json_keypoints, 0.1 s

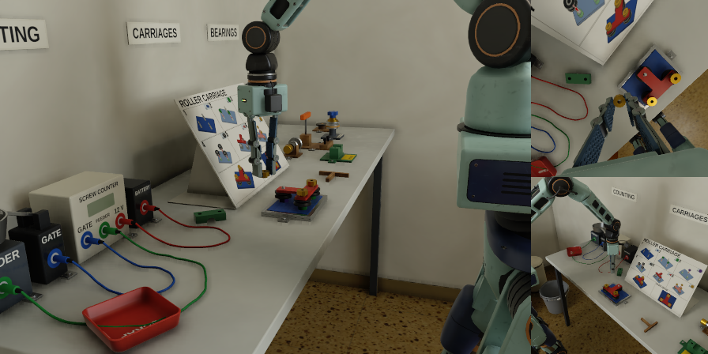R 502 -177 922, 0 1 -100, -57 -82 -1, 24. Base. Camera 117 825 1206, 34 -90 -28, -94 -35 -3
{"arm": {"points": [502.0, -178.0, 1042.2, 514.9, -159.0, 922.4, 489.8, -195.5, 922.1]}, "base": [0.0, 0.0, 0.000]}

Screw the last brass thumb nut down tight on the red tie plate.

{"arm": {"points": [492.0, -217.3, 1039.2, 499.4, -201.4, 919.3, 485.1, -231.5, 919.1]}, "base": [0.0, 0.1, 0.000]}
